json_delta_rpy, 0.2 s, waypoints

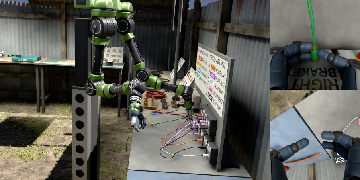R 369 -419 192, 26 -5 -96, 18 98 0, 25, tips 0 -21 130, 12 20 131, -12 20 131. L 589 273 53, 14 1 -99, -11 99 0, 6, tips 0 12 127, 12 -11 130, -12 -12 130. Base. Camera 680 -1820 766, -23 94 -24, 97 25 5

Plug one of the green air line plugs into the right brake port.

{"right": {"position": {"x": 1.6, "y": 0.4, "z": -0.5}, "rotation": {"roll": 0.0, "pitch": 0.1, "yaw": 0.0}, "grip": 0.19, "thumb": {"thumb_x": 0.0, "thumb_y": 0.2, "thumb_z": 0.0}, "index": {"index_x": 0.0, "index_y": 0.2, "index_z": -0.7}, "middle": {"middle_x": 0.0, "middle_y": 0.3, "middle_z": -0.4}}, "left": {"position": {"x": -1.5, "y": -1.0, "z": 1.1}, "rotation": {"roll": -0.1, "pitch": 0.0, "yaw": 0.0}, "grip": 0.00, "thumb": {"thumb_x": 0.0, "thumb_y": -16.2, "thumb_z": -11.1}, "index": {"index_x": 0.0, "index_y": 14.1, "index_z": -8.3}, "middle": {"middle_x": 0.0, "middle_y": 15.9, "middle_z": -9.2}}, "base": {"forward": 0.1, "left": 0.0, "turn_left": 0.0}}
